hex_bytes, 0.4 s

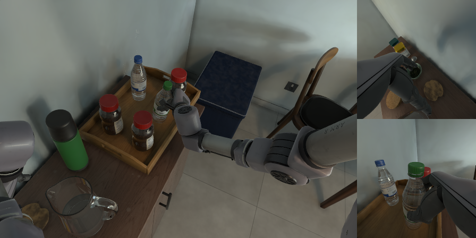R 23 691 624, -54 74 40, 44 -15 88, 55, tips 14 14 124, 24 85 126, 5 84 125, -14 79 121, -35 79 110. L -349 618 213, -4 98 22, 58 -16 80, 96, tips 15 12 123, 26 -105 124, 5 -106 125, -16 -106 122, -40 -102 103. Base. Camera 828, 9 78 62, 99 -11 0

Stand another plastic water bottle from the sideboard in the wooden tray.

79F7F586C800800800940800800800800800800800800800800800800800800800800800800800800800000800800800800800800800800800800800800800800800800800800
